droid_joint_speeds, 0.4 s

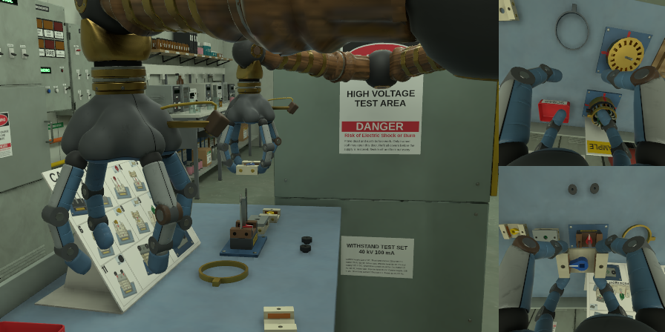R joints 40 79 -83 98 80 -98 -3, 713 -174 1053, 0 0 -100, 52 85 0, 75, tips 0 -47 178, 47 0 178, -2 48 178, -49 1 178. L joints 87 84 -86 113 86 -96 4, 539 542 1079, 0 0 -100, -93 37 0, 99, tips 0 59 179, 60 0 179, 0 -59 179, -59 0 179. Torso joints 388. Camera 154 1022 1274, 42 -89 -17, -91 -42 -2

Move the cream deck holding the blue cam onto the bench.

[0.47, -0.07, -0.08, 0.24, -0.05, 0.02, -0.23, 0.69, 0.000, 0.000, 0.000, 0.000, 0.000, 0.000, 0.000, 0.000, 0.000, 0.000, 0.000, 0.000, 0.00, 0.00, 0.00, -0.01, 0.00, 0.00, -0.01, 0.49, 0.000, 0.000, 0.000, 0.000, 0.000, 0.000, 0.000, 0.000, 0.000, 0.000, 0.000, 0.000, -0.002]
